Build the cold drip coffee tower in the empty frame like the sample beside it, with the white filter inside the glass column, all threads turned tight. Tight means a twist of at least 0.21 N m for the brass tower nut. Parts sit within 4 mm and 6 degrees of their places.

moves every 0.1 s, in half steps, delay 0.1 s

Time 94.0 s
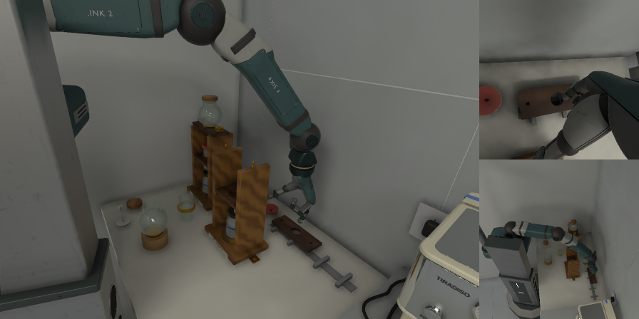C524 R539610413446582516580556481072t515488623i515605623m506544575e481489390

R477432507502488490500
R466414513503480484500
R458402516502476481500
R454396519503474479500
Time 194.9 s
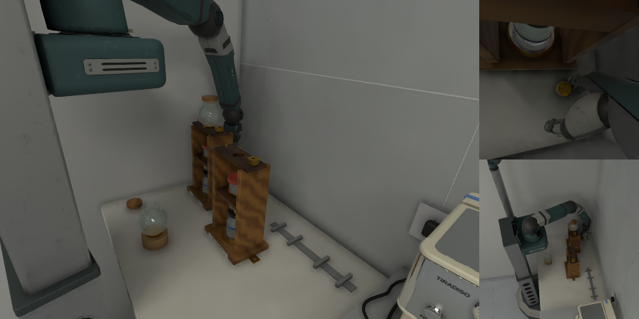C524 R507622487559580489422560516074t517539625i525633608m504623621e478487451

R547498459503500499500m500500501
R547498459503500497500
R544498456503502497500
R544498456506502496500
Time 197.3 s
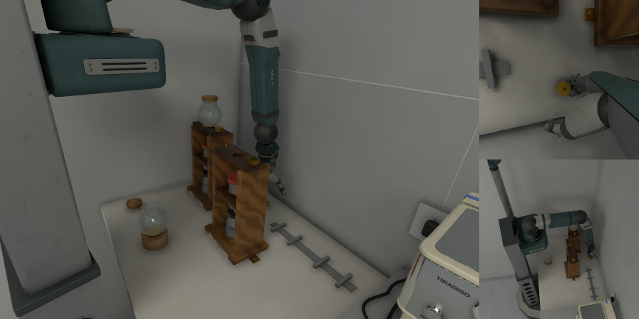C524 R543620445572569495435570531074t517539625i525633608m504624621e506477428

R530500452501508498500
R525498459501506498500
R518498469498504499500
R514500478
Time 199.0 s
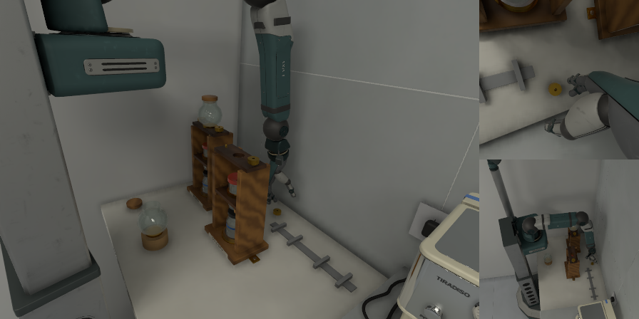C524 R546613435569571483441568543074t517539625i525633608m504624621e510471422

R483486499504536511500
R480488500502536510500
R482488501503536508500
R483488499503536508500
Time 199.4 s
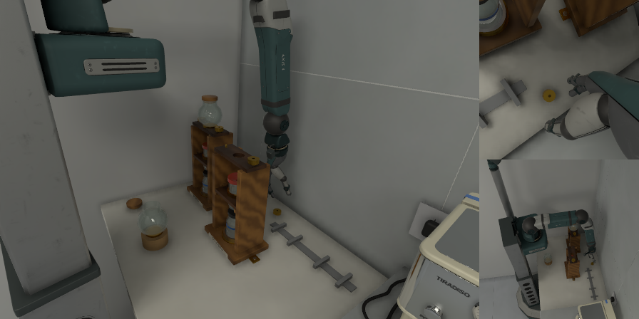C524 R541610434556576467451563561074t517539625i525633608m504624621e509467423

R486488498503534508500
R487488499501530507500
R489492500500522504500
R494496499501514503500
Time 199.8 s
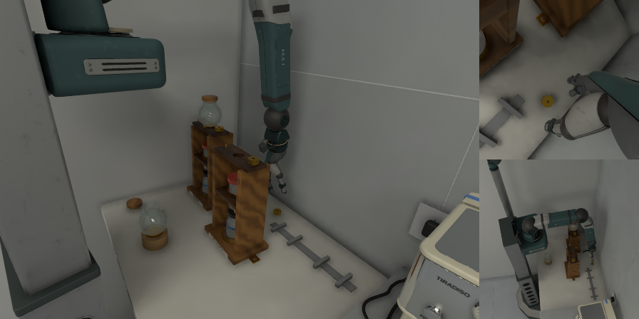C524 R538608433544579457462560571074t517539625i525633608m504624621e509464424

R496498500
R498500499499502502500
R500500500
R500500500500500500500
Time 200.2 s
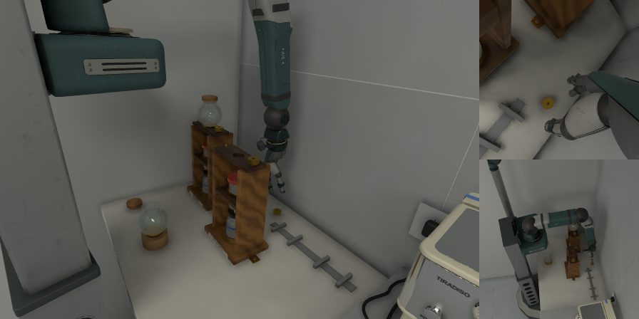C524 R537608433542579456464559572074t517539625i525633608m504624621e509464424

hold
hold
Rt499484501i494478513m500472504
Rt499460500i491468516m501430483
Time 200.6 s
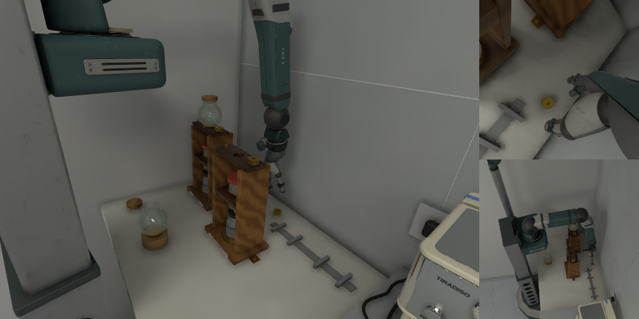C524 R537608433542579456464559572072t517537625i524629611m504618623e509464424

Rt500459501i492481511m502426453
Rt500467498i496490504m502451451
Rt500483498i499496502m501486468
Rt499488497i499497501
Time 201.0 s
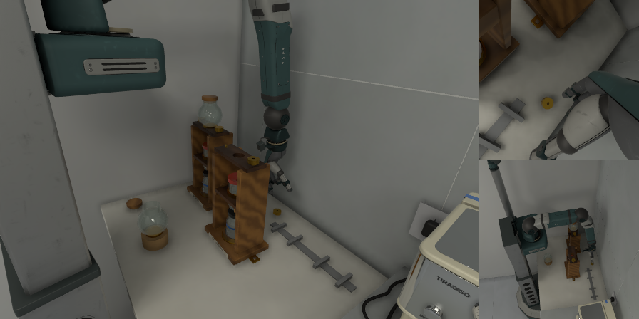C524 R537608433542579456464559572065t516495625i516604624m506544577e509464424

hold
hold
hold
R500500500500506500500t500506501i500496501
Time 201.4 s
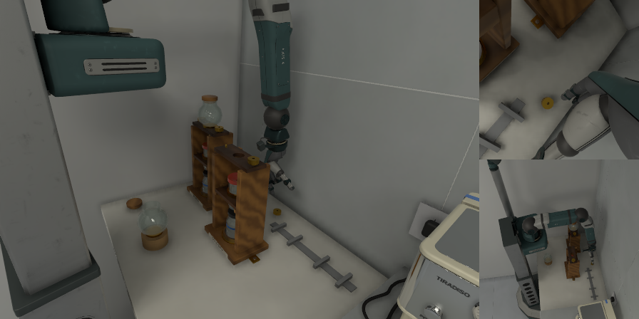C524 R537608433542579456464559572071t515488623i515604624m506544575e509464424

R500498500502512501500t500517501i500487501
R500498500504518500500t500516501i500487501
R500498500504526500500t500513500
R499498502506532501500t500511500i500492499
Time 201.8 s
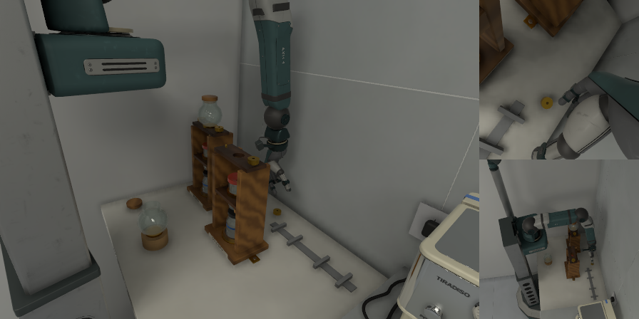C524 R537608433536580453473558577048t515504624i515590626m506544575e509464423

R499498502506536501500t500507500i500491500
R499498502506536501500t500503500i500501500m500500499
R500496500506536501500t500513499i500491500m500500498
R500496500508538501500t500502500i500497500m500500499
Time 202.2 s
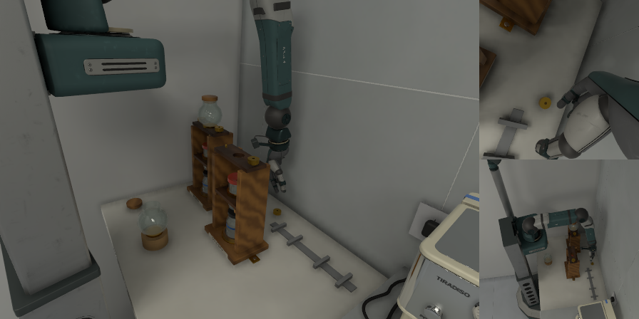C524 R536607433523583449494554584038t515512624i515585626m506544574e509463423

R498498499509538500500t500513499i501484499m500500499
R499498502509536500500t500496501i500501500m500500501
R500498500508536501500t500496500
R500496500508538501500
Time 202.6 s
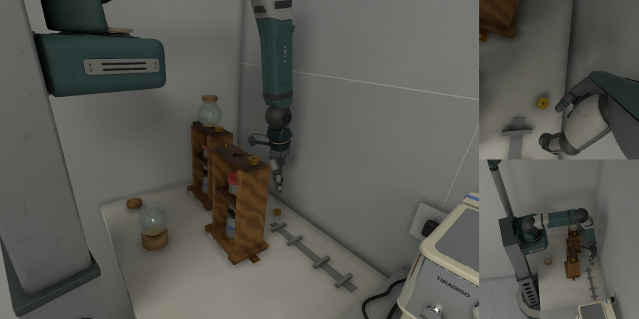C524 R536607433509586449517549586030t515516625i515579626m506544574e510462422

R500498500508538501500
R500500500509536500500
R500504500510536498500
R501506503513534495500
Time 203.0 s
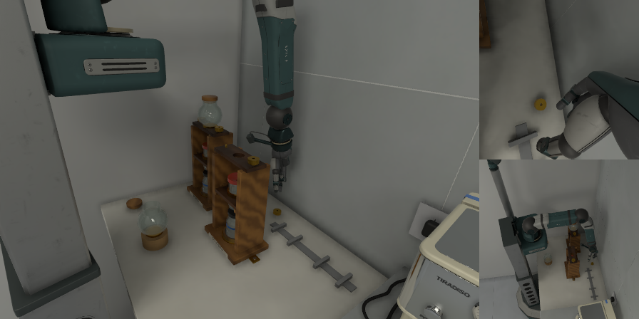C524 R535607433496589455540543581035t515513624i515581626m506544574e510462421

R503506503514534493500
R503506503516534494500
R503508503516534494500
R503508503516534494500
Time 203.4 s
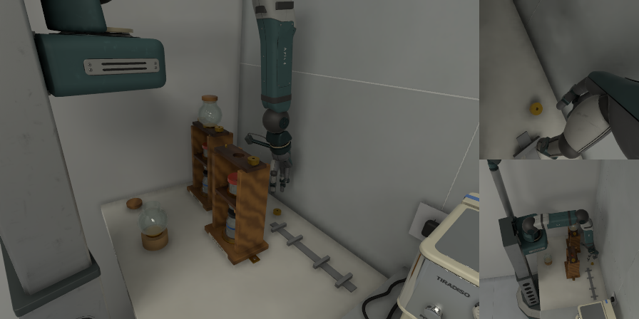C524 R535609434490593465558534574035t515513624i515581626m506544574e511463420

R503508503517534497500
R501508503517534497500
R501510503518532495500
R501512503518530495500
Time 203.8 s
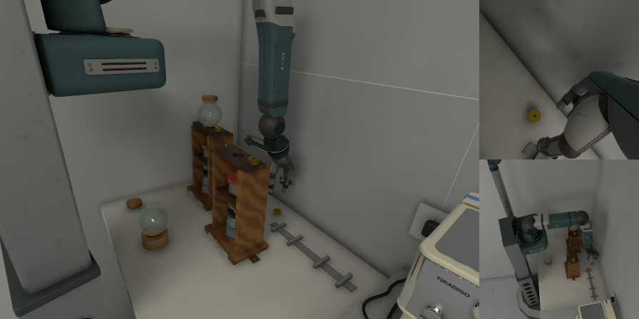C524 R536611436486597481577522559035t515513624i515581626m506544574e512466419

R503518503518526495500
R505532504517520492500
R506546505515514491500
R506548505512510492500
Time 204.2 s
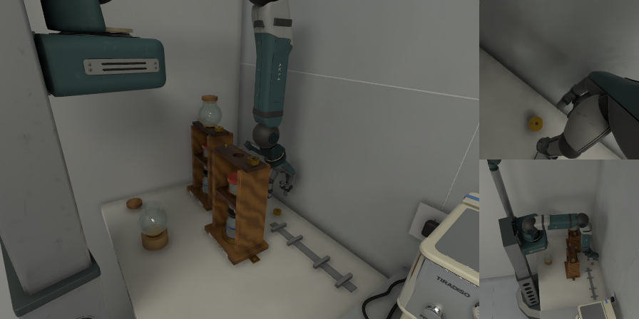C524 R537617437489599495587512548035t515513624i515581626m506544574e512474419

R506538505510506493500
R504520502505504494500
hold
R500500500500500500500
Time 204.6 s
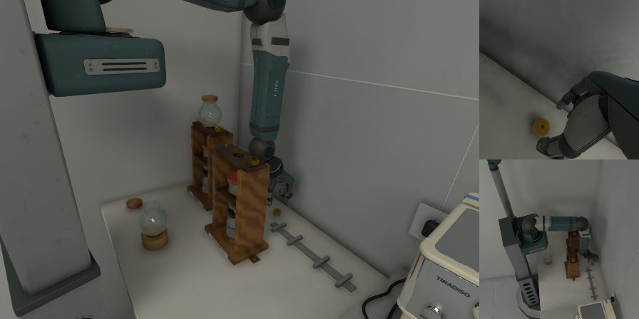C524 R538622438493600499589507546035t515513624i515581626m506544574e512480419

hold
hold
R500516500t500506500i500495499
R500534500
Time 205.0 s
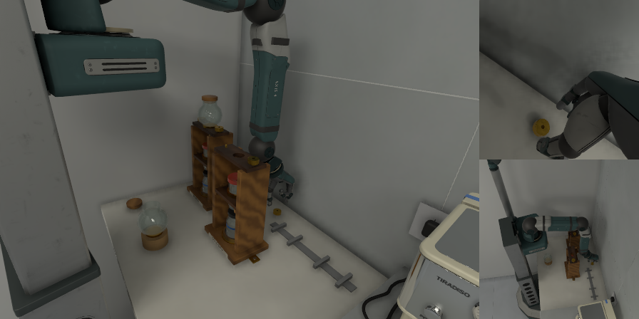C524 R538622438492600499589507546035t515513624i515581626m506544574e512480419

R501544498i500495500
R502540501t500504500i500496500
R500528500t500503500i500496500
R500514500t500503500i500495500
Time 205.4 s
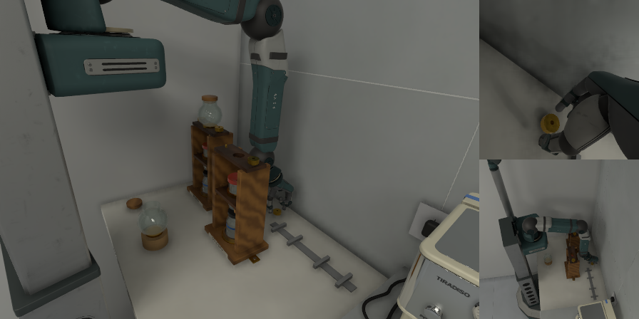C524 R538631438492600499588508546026t515519624i515575625m506544574e512488418

Rt500503500i500496500
Rt500504500i500496500
R500500500i500496500
Rt500504500i500496500
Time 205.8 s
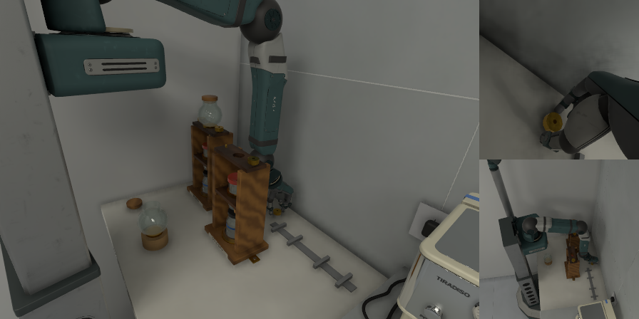C524 R538632438492600499588507546019t516523624i515570625m506544574e511490418

Rt500504500i500496500
Ri500496500
Rt500504500i500496500
Rt499500500i500499500
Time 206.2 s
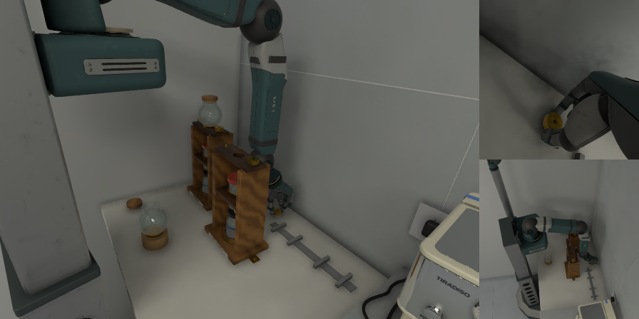C524 R538632438492600499588507546014t516526624i516566626m506544574e511490418

Rt500504499i500496499m500500499
Rt501508498i501493498m500500497
Rt501510497i501490497
Rm500500497
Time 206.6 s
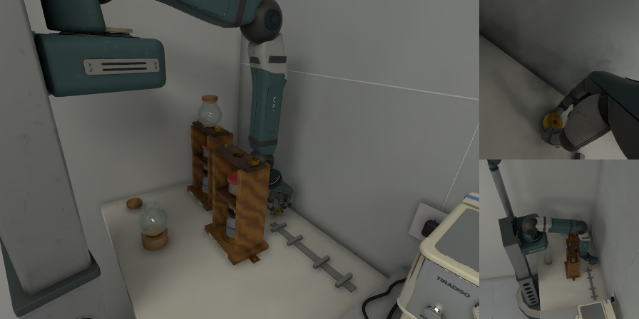C524 R538632438492600499588507546013t515527624i516566625m506544573e511490418

Rt501510498m500500497
Rm500500497
Rm500500497
Rm500500497
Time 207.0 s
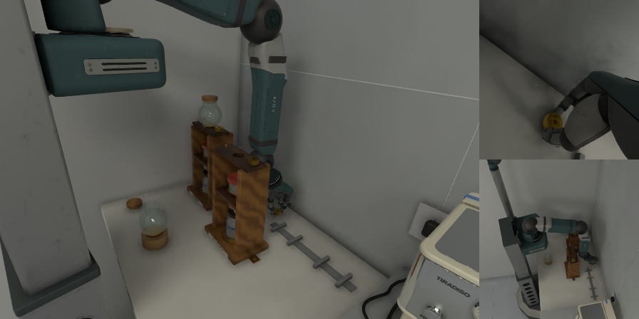C524 R538632438492600499588507546012t515528624i515565625m506544569e511490418

hold
R500498500m500500497
R500486500
R500470500i501490498m500500497
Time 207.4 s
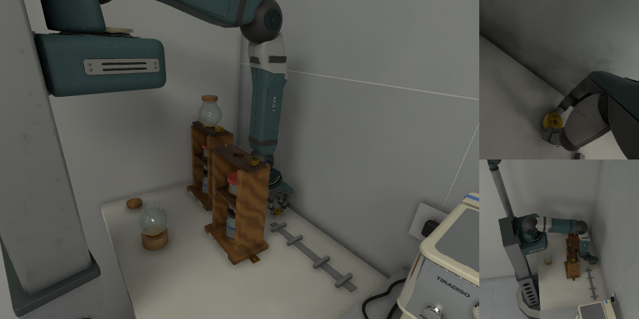C524 R538632438492600499588507546012t516528624i515565625m506544566e511490418

R501448498
R497430497
R498412495
R498400495
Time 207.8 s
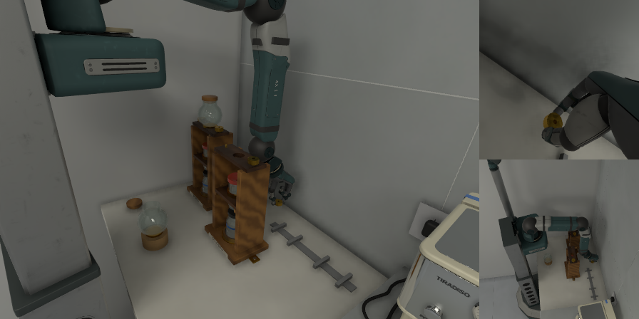C524 R538617438493600499589507546012t516528624i515565625m506544563e513475419

R497394497499502502500
R496394498
R498394499499500502500
R498394499
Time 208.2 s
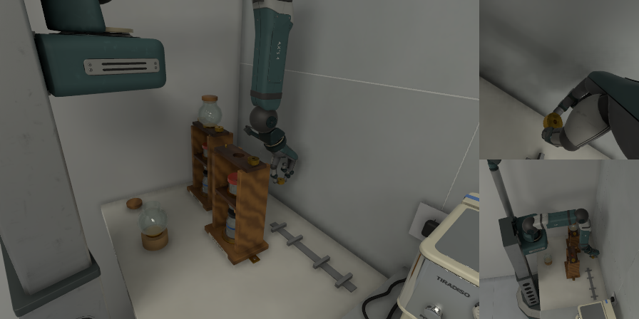C524 R537595437492600499589508545012t516528624i515565625m506544563e510453417

R498394499
R496394498
R496394500
R496396500
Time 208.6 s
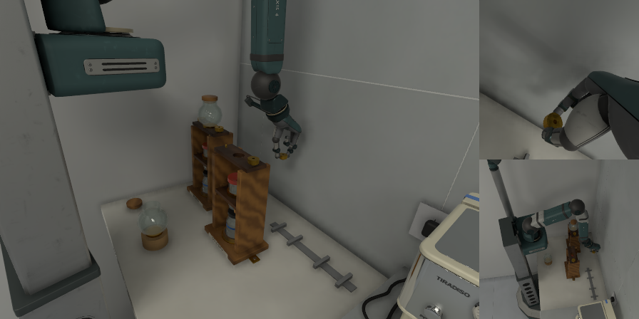C524 R537576437492600499589508545012t516528624i515565625m506544563e505437414

R498406499
R498418499
R498440499
R500460500
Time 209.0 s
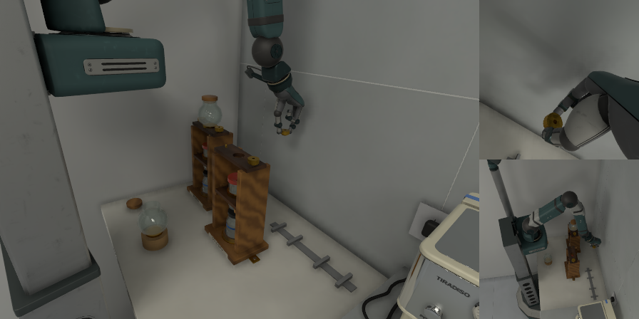C524 R536556437492600499589508545012t516528624i515565625m506544563e493417407

R500480500
R500494500
hold
hold
hold
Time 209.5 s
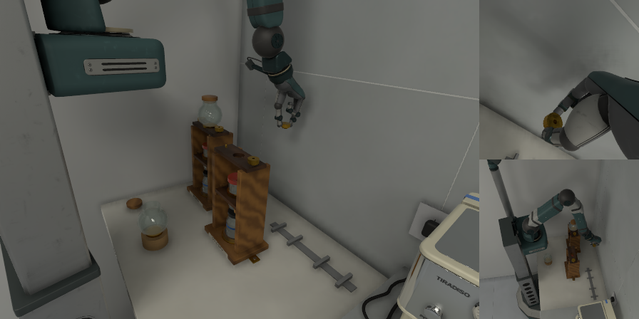C524 R536553437492600499589508545012t516528624i515565625m506544563e492415407

B499500500
B493500500
B482500500
B469500500
B457500500
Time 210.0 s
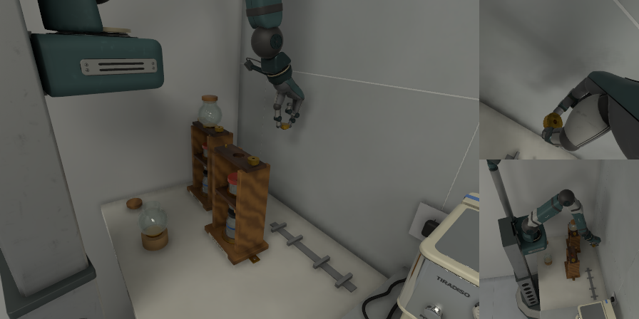C524 R533554434491600499589508545012t516528624i515565625m506544563e487415402

B446500500
Rt500509498i502490497m500501499 B439500499
B435500499
B434500499
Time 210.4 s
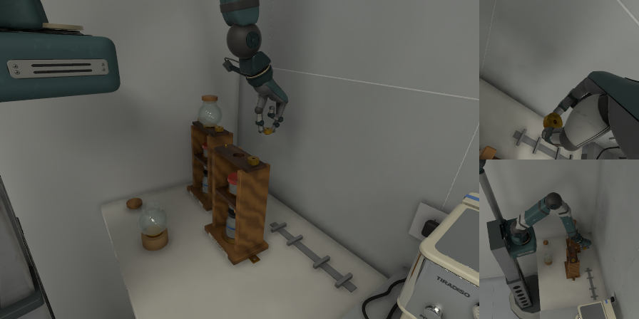C524 R516554418491600499589508545012t515528624i515565625m506545563e470415385

B435500500
B439500500
B447500500
B457500499
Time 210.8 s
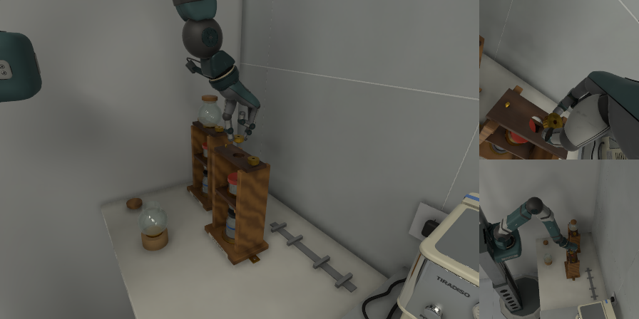C524 R499553401492600499589508545013t515528624i516565625m506545563e455415371

B468500499
B481500500
hold
hold
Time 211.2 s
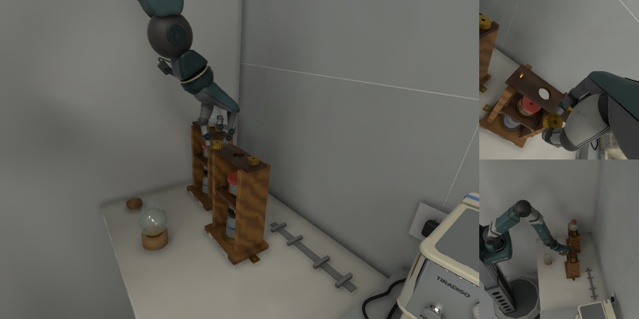C524 R489553391492600499589508545013t515528624i516565625m506545563e444415361

hold
hold
hold
hold
